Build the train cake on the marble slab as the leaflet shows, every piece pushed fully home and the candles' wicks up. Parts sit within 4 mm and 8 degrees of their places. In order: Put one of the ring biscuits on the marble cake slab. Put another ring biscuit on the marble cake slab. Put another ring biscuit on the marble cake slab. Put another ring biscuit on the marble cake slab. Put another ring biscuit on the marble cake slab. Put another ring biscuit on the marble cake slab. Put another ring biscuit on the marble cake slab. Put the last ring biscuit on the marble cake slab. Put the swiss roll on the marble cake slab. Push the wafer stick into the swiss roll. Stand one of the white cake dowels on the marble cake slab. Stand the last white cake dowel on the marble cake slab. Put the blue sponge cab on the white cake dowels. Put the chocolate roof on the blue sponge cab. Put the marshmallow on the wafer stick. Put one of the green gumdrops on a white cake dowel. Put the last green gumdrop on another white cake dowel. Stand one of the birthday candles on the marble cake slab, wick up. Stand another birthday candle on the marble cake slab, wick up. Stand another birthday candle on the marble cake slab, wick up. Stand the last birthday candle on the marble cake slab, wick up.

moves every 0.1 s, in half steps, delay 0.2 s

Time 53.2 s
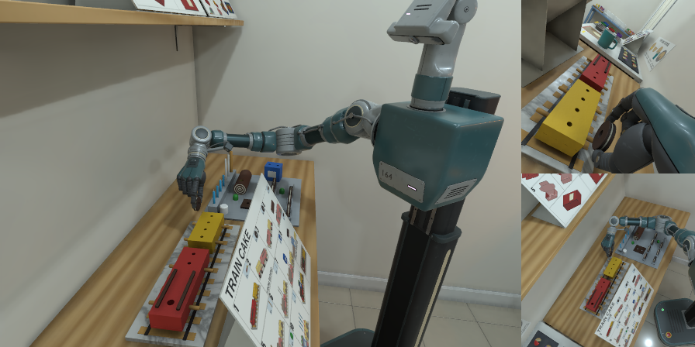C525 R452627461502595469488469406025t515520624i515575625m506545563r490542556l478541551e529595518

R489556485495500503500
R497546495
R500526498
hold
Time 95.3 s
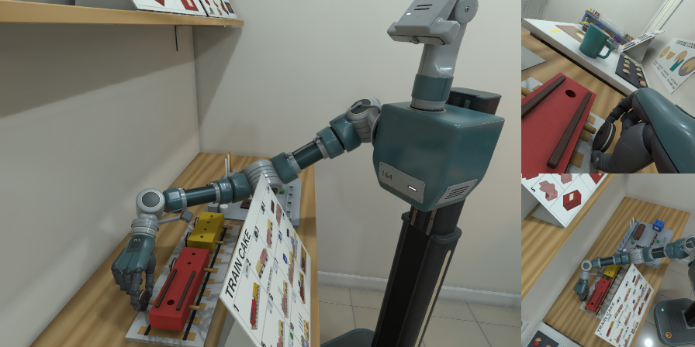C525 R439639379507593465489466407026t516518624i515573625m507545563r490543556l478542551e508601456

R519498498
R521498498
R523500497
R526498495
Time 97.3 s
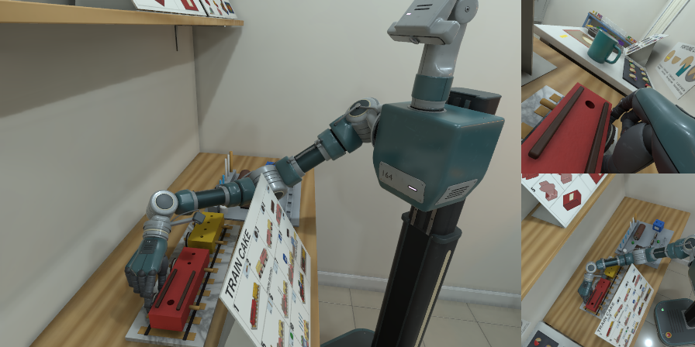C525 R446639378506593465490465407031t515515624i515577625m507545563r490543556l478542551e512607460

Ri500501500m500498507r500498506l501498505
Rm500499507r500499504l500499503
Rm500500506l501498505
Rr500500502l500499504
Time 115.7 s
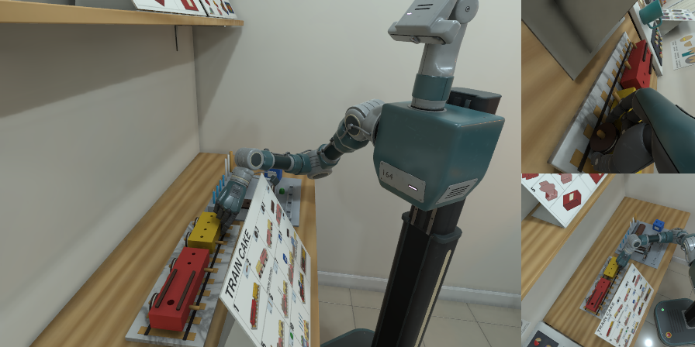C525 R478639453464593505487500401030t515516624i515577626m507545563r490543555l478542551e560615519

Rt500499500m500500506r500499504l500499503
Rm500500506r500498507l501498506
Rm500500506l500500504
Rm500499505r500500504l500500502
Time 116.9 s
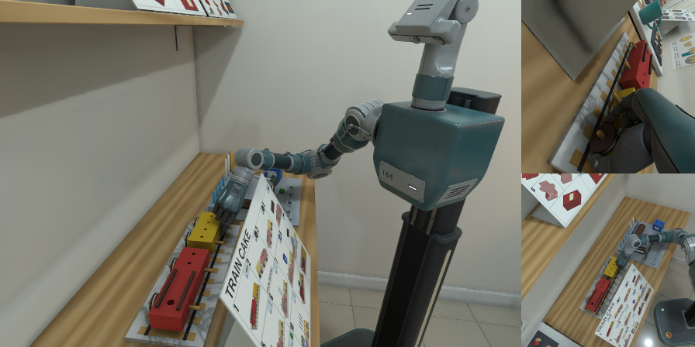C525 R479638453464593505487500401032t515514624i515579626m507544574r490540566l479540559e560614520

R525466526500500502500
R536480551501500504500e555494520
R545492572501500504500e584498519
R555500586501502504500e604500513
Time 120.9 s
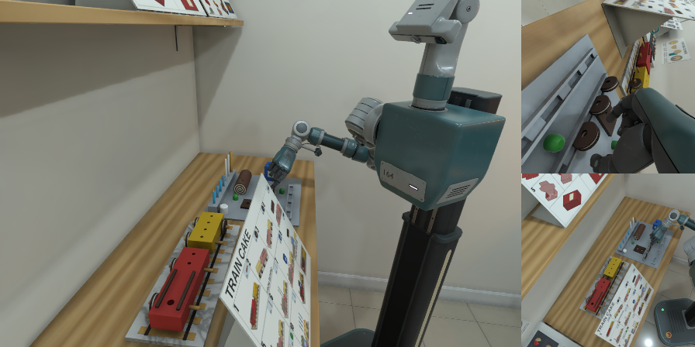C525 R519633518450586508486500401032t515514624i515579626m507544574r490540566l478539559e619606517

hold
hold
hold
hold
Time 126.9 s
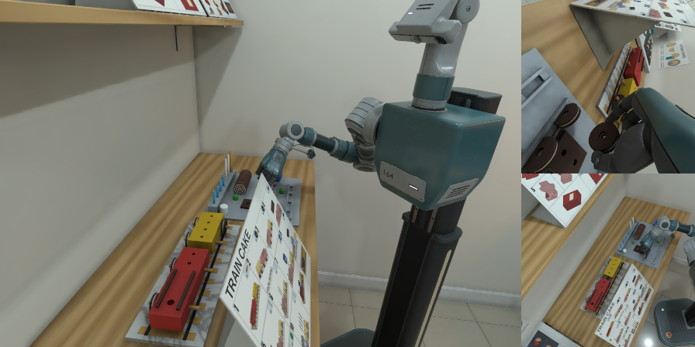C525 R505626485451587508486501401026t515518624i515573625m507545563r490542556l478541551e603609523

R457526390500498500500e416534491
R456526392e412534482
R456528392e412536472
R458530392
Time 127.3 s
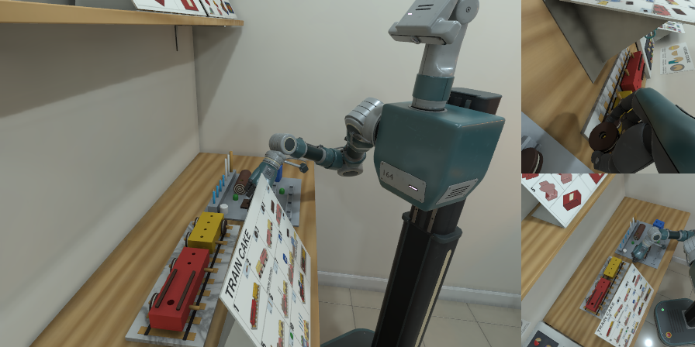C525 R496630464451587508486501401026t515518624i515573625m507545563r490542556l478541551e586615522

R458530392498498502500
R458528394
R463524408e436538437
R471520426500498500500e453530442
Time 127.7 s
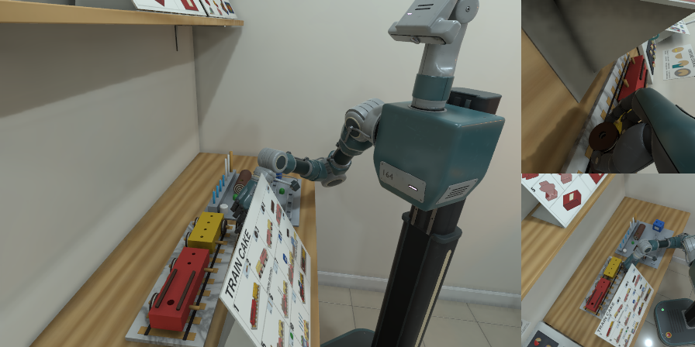C525 R487636442450586507487500401026t515518624i515573625m507545563r490542556l478541551e568622513

R486512454
R496504481
R501500496
hold
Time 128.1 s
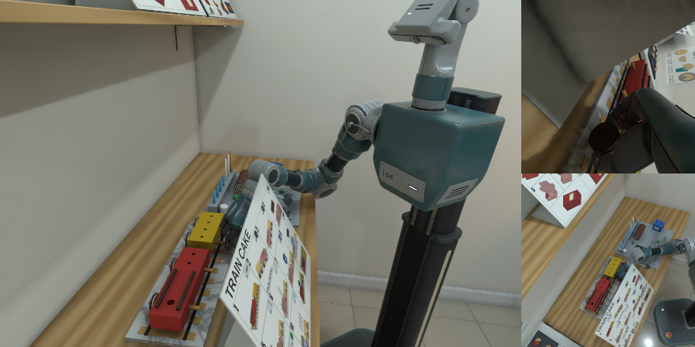C525 R483639432451587507488501401026t515518624i515573625m507545563r490542556l478541551e562626504

hold
hold
hold
hold
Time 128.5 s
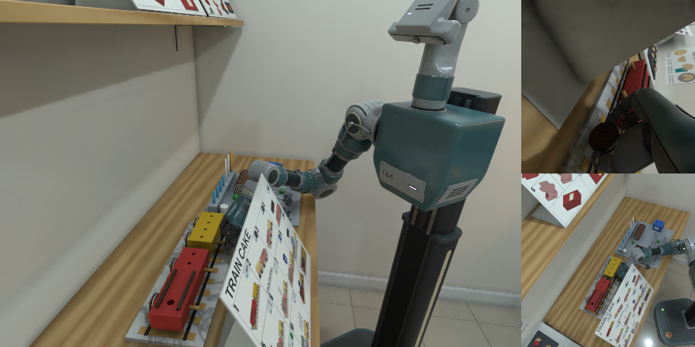C525 R483639432450587506488500401026t515518624i515573625m507545563r490542556l478541551e562627504

R506498501
hold
hold
hold
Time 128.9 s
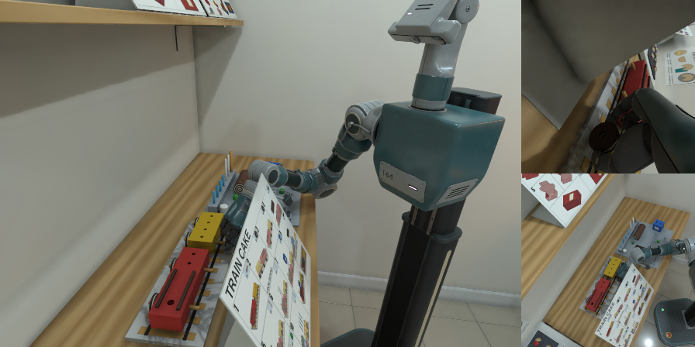C525 R483639432450587506488500401026t515518624i515573625m507545563r490542556l478541551e562626505

hold
hold
hold
hold
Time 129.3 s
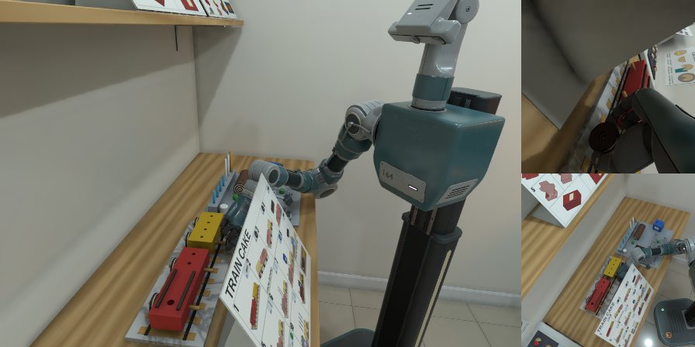C525 R483639432450587506488500401026t515518624i515573625m507545563r490542556l478541551e562626505

Rt500512498r500501500
hold
hold
hold
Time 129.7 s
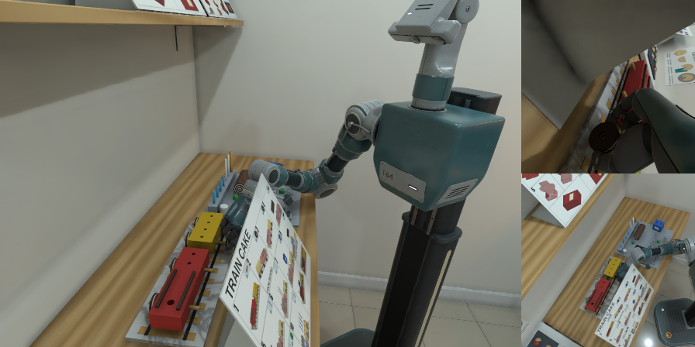C525 R483639432450587506488500401026t515519624i515573625m507545563r490543556l478541551e562626505

hold
hold
hold
R496502499
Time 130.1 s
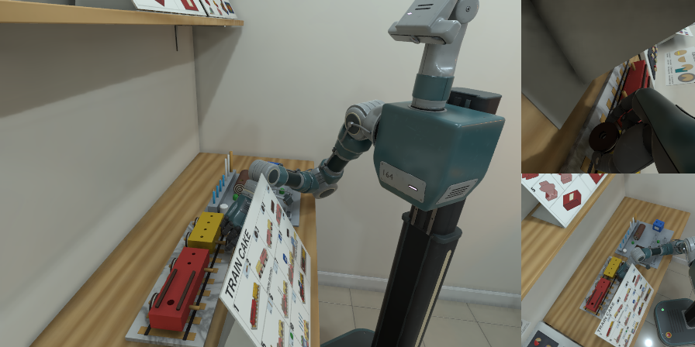C525 R483639432450587506488500401026t515519624i515573625m507545563r490543556l478541551e562626505

R488504497500500498500
R484502498
R484500498
R485500501
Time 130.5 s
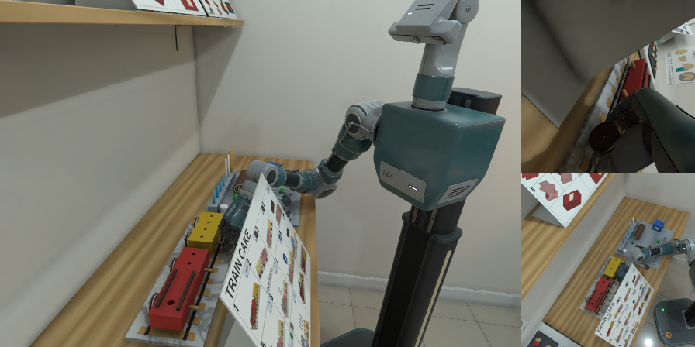C525 R481640432451587507488501401026t515519624i515573625m507545563r490543556l478541551e560626504

R483500502
R481500502
R481500502
R488498499
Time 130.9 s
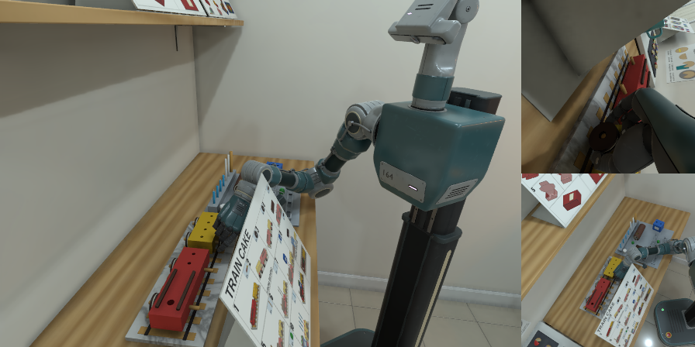C525 R477640433451587507488501401026t515519624i515573625m507545563r490543556l478541551e557626504

hold
hold
Rt499509499i501492499
Rt500503500i501497500
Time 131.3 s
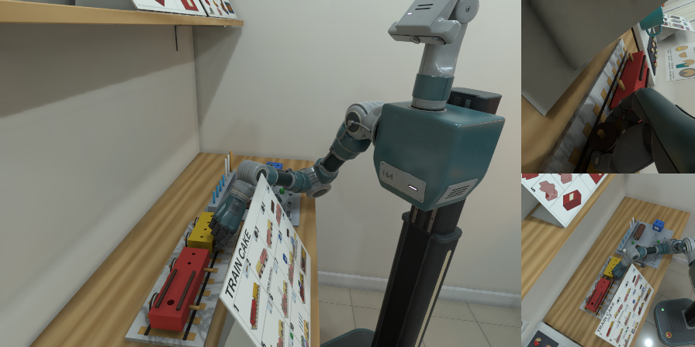C525 R475640433451587507488501401026t515518624i515573625m507545563r490543556l478541551e556625503

Rt500499500i500501500
Rt500499500i500501500
Rt500498500i500502500
Rt500498500i500503500
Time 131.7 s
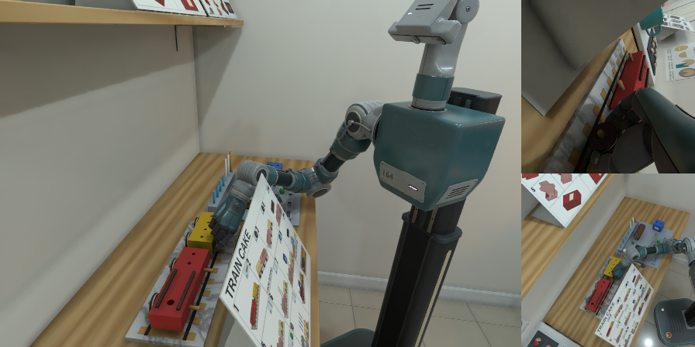C525 R475640433451587507488501401028t516517624i515575625m507545563r490543556l478541551e556625503

Rt500497500
hold
Rt499498500i499502500
hold
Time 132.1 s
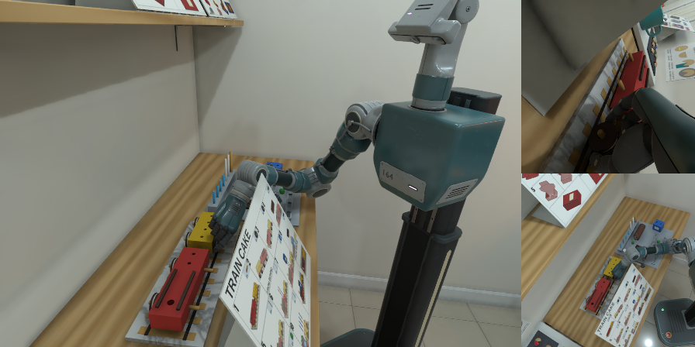C525 R475640433451587506488501401032t516514624i515577625m507545563r490543556l478541551e556625503

hold
hold
hold
Ri500502500
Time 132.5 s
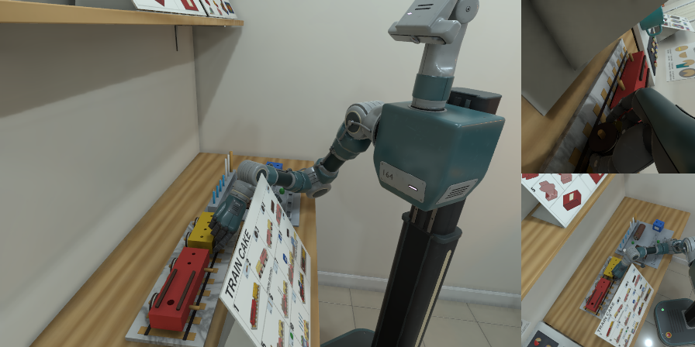C525 R475640433451587506488501401032t516514624i515577625m507545563r490543556l478541551e556625503

hold
hold
Rt499500500
hold
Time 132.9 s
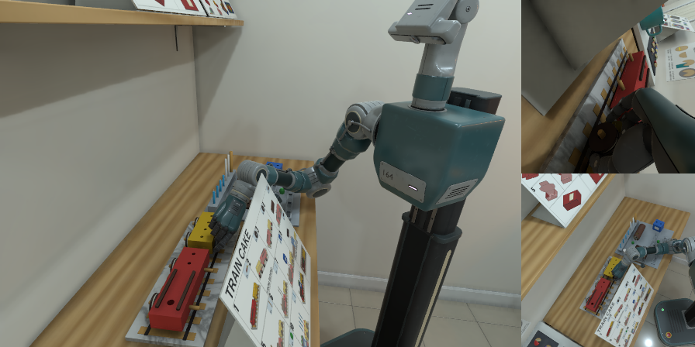C525 R475640433451587506488501401033t516514624i515578625m507545563r490543556l478541551e556625503

hold
Ri499501500
hold
Rt499500499
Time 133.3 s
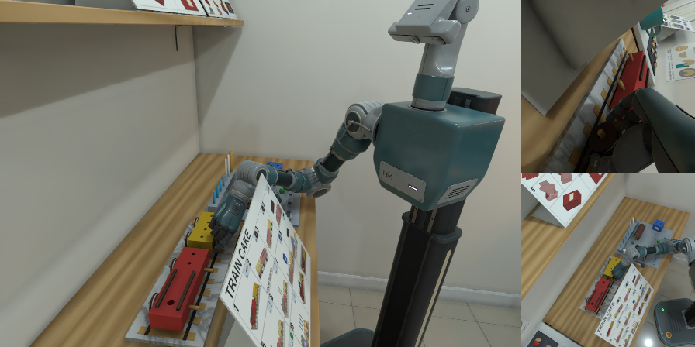C525 R475640433451587506488501401033t516514624i515578625m507545563r490543556l478541551e556625503

hold
hold
hold
Rt500500501
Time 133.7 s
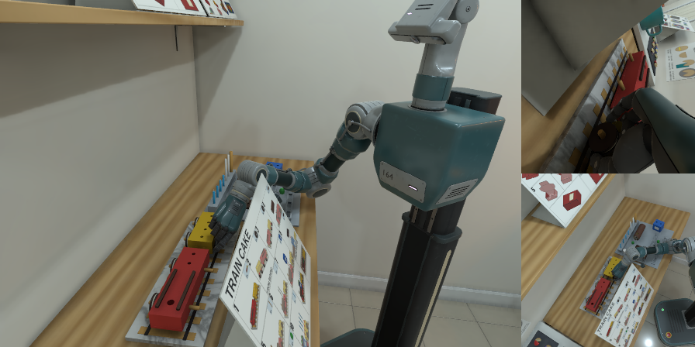C525 R475640433451587506488501401033t515514623i515578625m507545563r490543556l478541551e556625503

hold
hold
hold
hold
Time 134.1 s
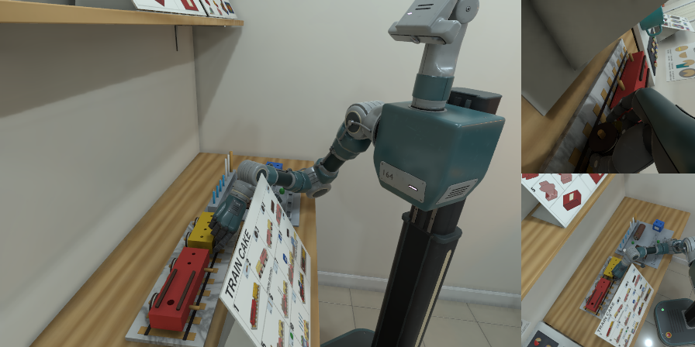C525 R475640433451587507488501401032t515514624i515578625m507545563r490543556l478541551e556625503

hold
hold
Ri500500499
hold
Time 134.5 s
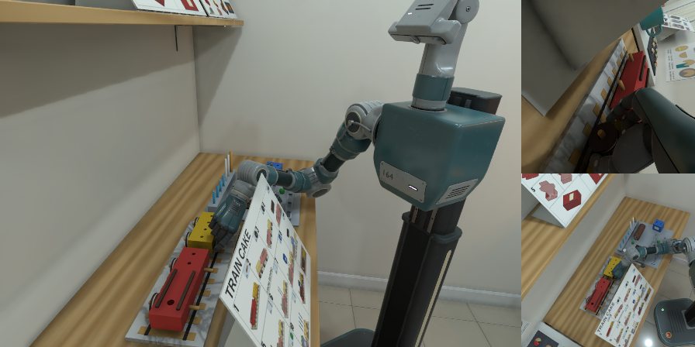C525 R475640433451587507488501401032t515514624i515578625m507545563r490543556l478541551e556625503

hold
Ri500500501
hold
hold
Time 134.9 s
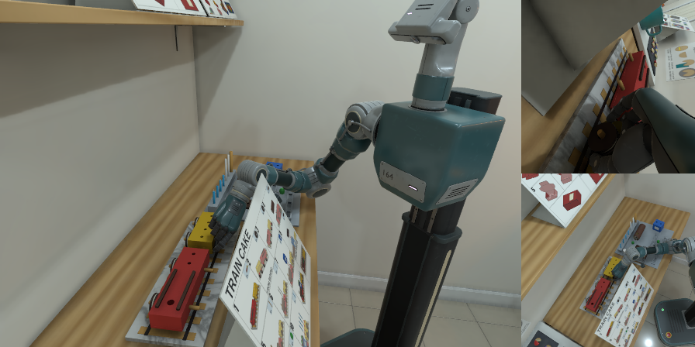C525 R475640433451587507488501401032t516514624i515578625m507545563r490543556l478541551e556625503

hold
hold
hold
hold
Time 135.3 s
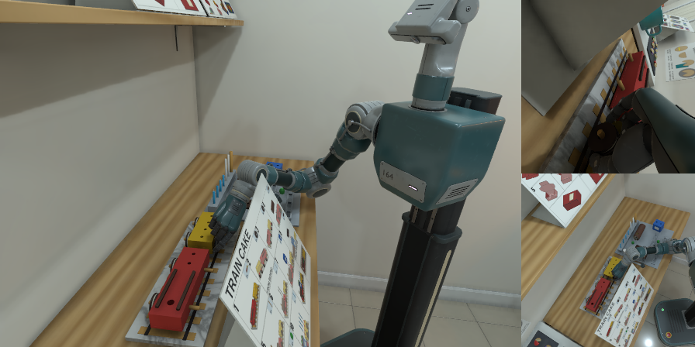C525 R475640433451587506488500401032t516514624i515578625m507545563r490543556l478541551e556625503

hold
hold
hold
hold
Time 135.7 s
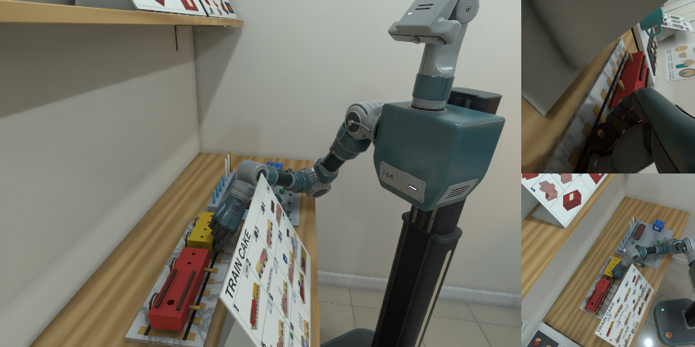C525 R475640433451587506488501401032t516514624i515578625m507545563r490543556l478541551e556625503

Rt500500499
Rt499500499
hold
Rt500501500i500500499
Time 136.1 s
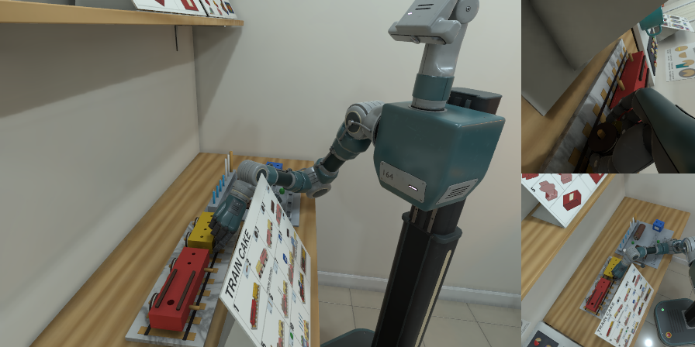C525 R475640433451587506488501401032t516514624i515578625m507545563r490543556l478541551e556625503

hold
hold
hold
Rt500500501i500500501
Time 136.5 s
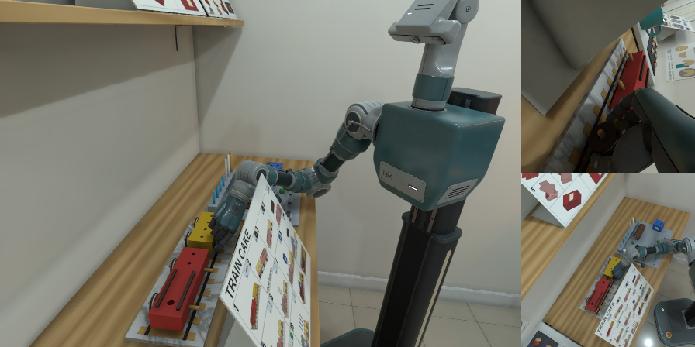C525 R475640433451587507488501401032t516515624i515578625m507545563r490543556l478541551e556625503

hold
hold
hold
Rt499500500
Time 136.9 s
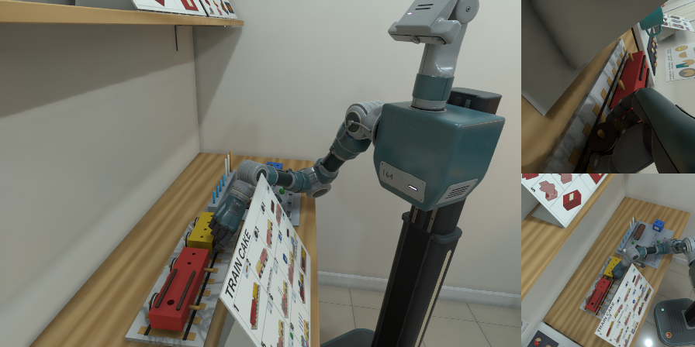C525 R475640433451587507488501401031t516515625i515577625m507545563r490543556l478541551e556625503

hold
hold
hold
hold
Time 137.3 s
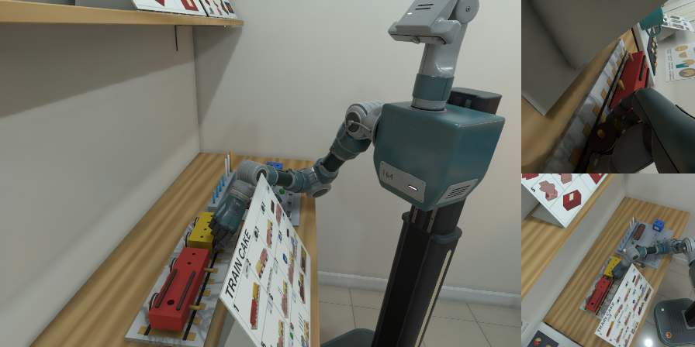C525 R475640433451587506488501401031t516515625i515577625m507545563r490543556l478541551e556625503

Rt499500499
hold
Ri499500499
hold
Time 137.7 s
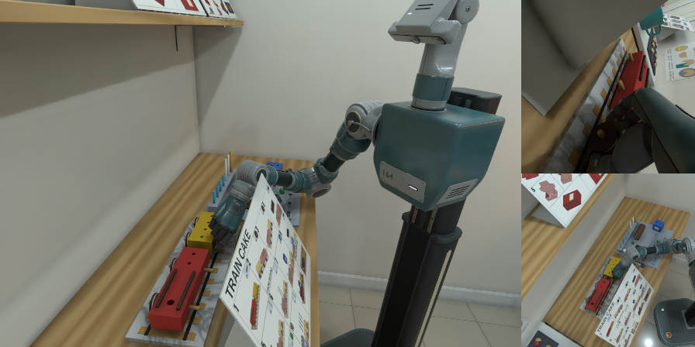C525 R475640433451587506488501401032t516515624i515577625m507545563r490543556l478541551e556625503

hold
hold
hold
hold
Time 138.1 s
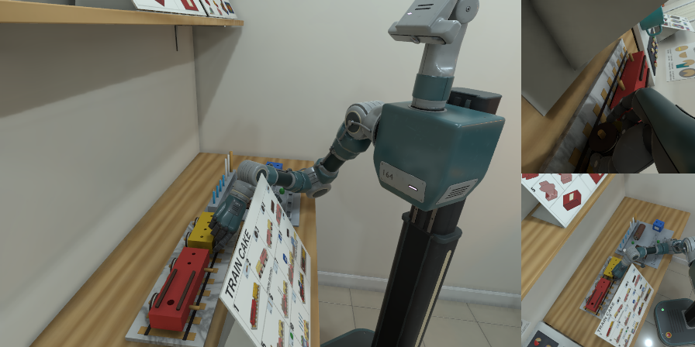C525 R475640433451587507488501401032t515515624i514578625m507545563r490543556l478541551e556626503

Ri500500501
hold
Rt499500501
Rt500500501
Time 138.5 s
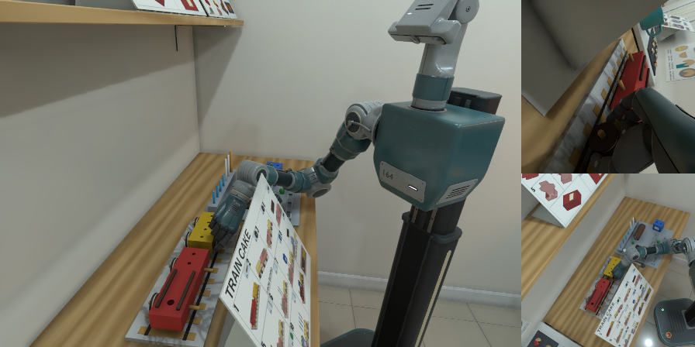C525 R475640433451587506488501401032t515515624i515577625m507545563r490543556l478541551e556625503

hold
hold
Ri500501500
hold
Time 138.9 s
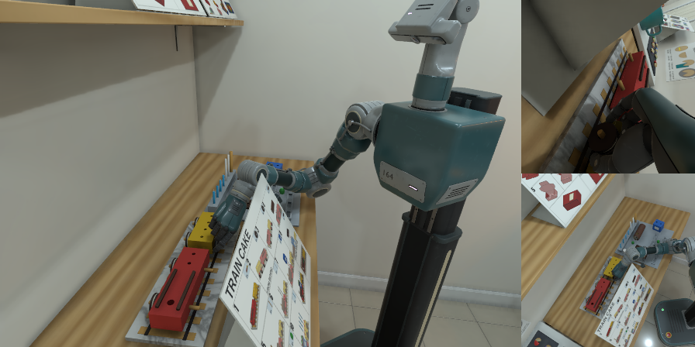C525 R475640433451587506488501401031t516515625i515577626m507545563r490543556l478541551e556625503

hold
Rt500500499
hold
R502498500
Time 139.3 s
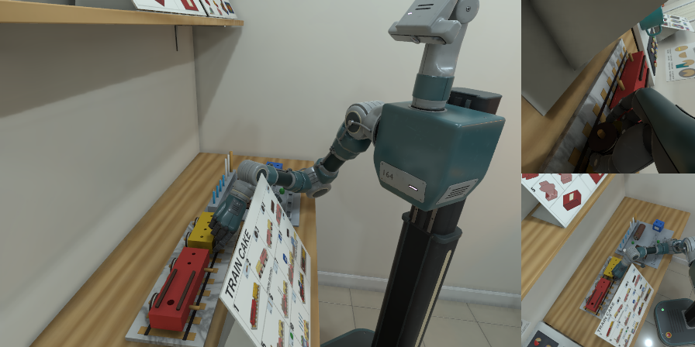C525 R475640433451587507488501401031t516515624i515577626m507545563r490543556l478541551e556625503

R508480500
R515460499
R510442508499490494500i500501500m500499503r500499502l500499501e468480513
R499436522499476485500t499500501m500499507r500497504l500499503e448464523
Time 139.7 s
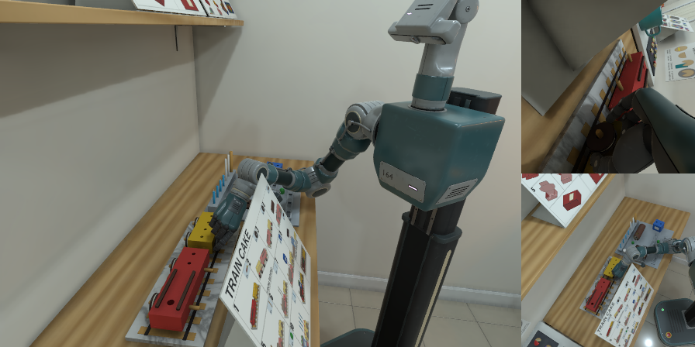C525 R476636433451587506488500401032t516515624i515578626m507545563r490543556l478541551e555625504

R485430542501464478500m500498507r500498506l501498506e428444531
R477426556502458474500m500500506r500499504e419432531
R477432556501460476500m500500505l500500503
R482446545502468480500r500500502l500500503
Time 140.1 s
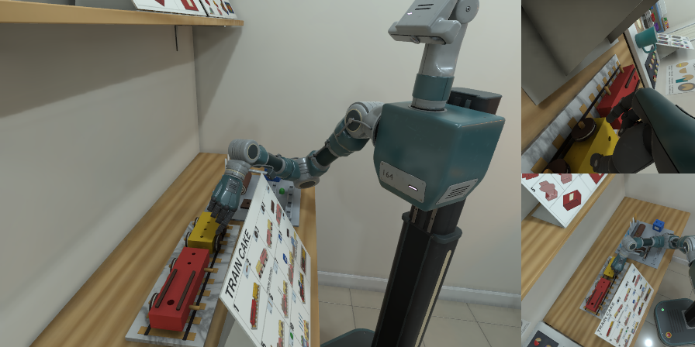C525 R474623440463593498509501400031t515515625i515579626m507543571r490540562l479539556e542615509

R492468525503482488500l500500502
R498486508501492494500r500500502
Rr500500502l500500501
Rr500500502
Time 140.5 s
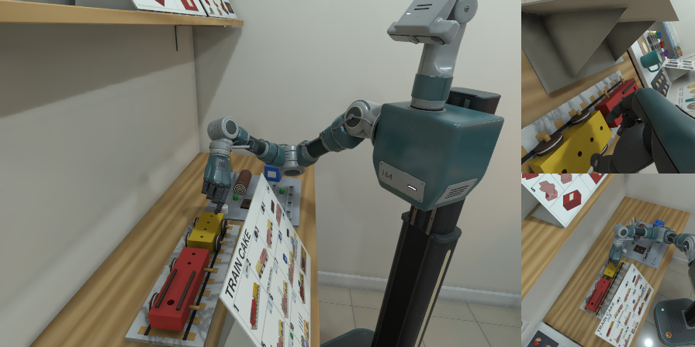C525 R472616446473596493525500403031t515515625i515579626m507543574r490540564l478539559e534608511

hold
R502498500 B500500499
B500502494
B501506484
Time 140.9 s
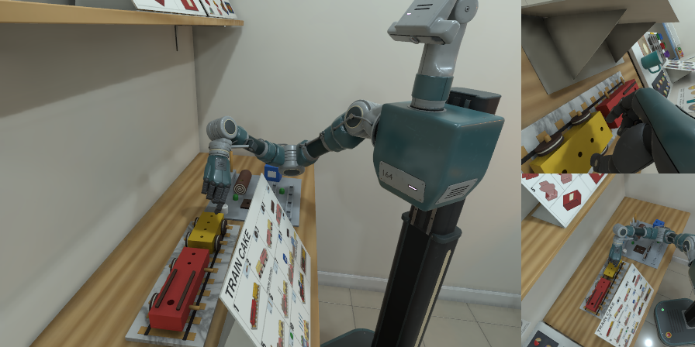C525 R472616446473596493525500403031t515515625i515579626m507543574r490540566l478539559e534608511

B503511471
R505498497 B504515459
B505519449
B506522440
